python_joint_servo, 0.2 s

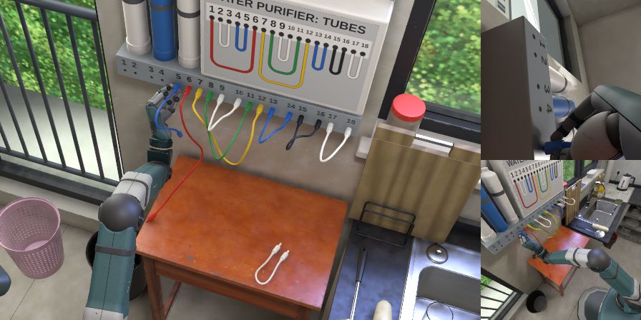R joints -14 41 90 -94 -50, 749 163 425, 88 -25 40, -20 58 79, 0, tips 7 38 123, 17 58 126, 7 45 63. Torso joints 513. Base. Camera -333 -454 1649, 59 22 -78, 40 -92 4
arm.servo_j([-0.253, 0.721, 1.575, -1.643, -0.867])
arm.gripper.move(0.000)
arm.move_thumb(0.007, 0.038, 0.123)
arm.move_index(0.017, 0.058, 0.126)
arm.move_middle(0.007, 0.045, 0.063)
torso.move(0.513)
base.move(0.000, 0.000, 0.000)

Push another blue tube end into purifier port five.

arm.servo_j([-0.248, 0.736, 1.551, -1.622, -0.871])
arm.move_thumb(0.019, 0.072, 0.107)
arm.move_index(0.023, 0.023, 0.106)
